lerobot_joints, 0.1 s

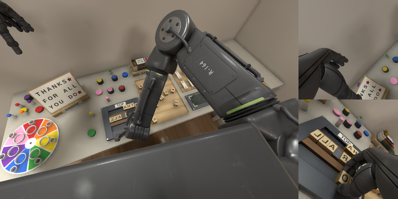R joints 95 -8 -136 127 37 -81 148, 311 27 35, 0 0 -100, 99 10 0, 25, tips 12 19 105, 20 57 105, 6 57 105, -9 35 47, -18 35 43. L joints 148 62 -125 117 92 -71 52, 481 260 393, 0 0 -100, -100 0 0, 81, tips 13 10 103, 18 -89 104, 3 -90 105, -11 -90 102, -24 -88 86. Torso joints 737. Base. Head -13 61. Camera 116 -12 589, 47 -11 -88, -22 -98 0
{"right_j1.pos": 95.4, "right_j2.pos": -7.8, "right_j3.pos": -135.7, "right_j4.pos": 127.4, "right_j5.pos": 37.4, "right_j6.pos": -80.9, "right_j7.pos": 147.6, "right_grip.pos": 31, "right_thumb_x.pos": 12.3, "right_thumb_y.pos": 19.4, "right_thumb_z.pos": 104.6, "right_index_x.pos": 19.8, "right_index_y.pos": 56.9, "right_index_z.pos": 105.3, "right_middle_x.pos": 5.6, "right_middle_y.pos": 56.9, "right_middle_z.pos": 105.0, "right_ring_x.pos": -8.6, "right_ring_y.pos": 34.9, "right_ring_z.pos": 47.3, "right_little_x.pos": -18.2, "right_little_y.pos": 34.7, "right_little_z.pos": 43.0, "left_j1.pos": 148.2, "left_j2.pos": 62.0, "left_j3.pos": -125.1, "left_j4.pos": 117.0, "left_j5.pos": 91.5, "left_j6.pos": -71.2, "left_j7.pos": 51.7, "left_grip.pos": 100, "left_thumb_x.pos": 12.6, "left_thumb_y.pos": 10.3, "left_thumb_z.pos": 103.3, "left_index_x.pos": 17.7, "left_index_y.pos": -89.1, "left_index_z.pos": 104.2, "left_middle_x.pos": 3.3, "left_middle_y.pos": -89.6, "left_middle_z.pos": 105.2, "left_ring_x.pos": -10.6, "left_ring_y.pos": -90.1, "left_ring_z.pos": 102.1, "left_little_x.pos": -23.7, "left_little_y.pos": -87.9, "left_little_z.pos": 85.7, "t1.pos": 737.5, "forward.pos": 0.0, "left.pos": 0.0, "turn_left.pos": 0.0, "pan.pos": -12.5, "tilt.pos": 61.3}

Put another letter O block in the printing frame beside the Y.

{"right_j1.pos": 96.9, "right_j2.pos": -7.0, "right_j3.pos": -134.2, "right_j4.pos": 128.8, "right_j5.pos": 38.6, "right_j6.pos": -81.1, "right_j7.pos": 146.9, "right_grip.pos": 38, "right_thumb_x.pos": 12.3, "right_thumb_y.pos": 16.4, "right_thumb_z.pos": 104.6, "right_index_x.pos": 19.8, "right_index_y.pos": 60.9, "right_index_z.pos": 105.3, "right_middle_x.pos": 5.6, "right_middle_y.pos": 60.9, "right_middle_z.pos": 105.0, "right_ring_x.pos": -8.8, "right_ring_y.pos": 34.4, "right_ring_z.pos": 47.1, "right_little_x.pos": -17.8, "right_little_y.pos": 34.7, "right_little_z.pos": 42.9, "left_j1.pos": 148.2, "left_j2.pos": 62.0, "left_j3.pos": -125.1, "left_j4.pos": 117.0, "left_j5.pos": 91.5, "left_j6.pos": -71.2, "left_j7.pos": 51.8, "left_grip.pos": 100, "left_thumb_x.pos": 12.6, "left_thumb_y.pos": 10.3, "left_thumb_z.pos": 103.3, "left_index_x.pos": 17.7, "left_index_y.pos": -89.1, "left_index_z.pos": 104.2, "left_middle_x.pos": 3.3, "left_middle_y.pos": -89.6, "left_middle_z.pos": 105.2, "left_ring_x.pos": -10.6, "left_ring_y.pos": -90.1, "left_ring_z.pos": 102.1, "left_little_x.pos": -23.7, "left_little_y.pos": -87.9, "left_little_z.pos": 85.7, "t1.pos": 737.4, "forward.pos": 0.0, "left.pos": 0.1, "turn_left.pos": 0.0, "pan.pos": -12.5, "tilt.pos": 61.3}
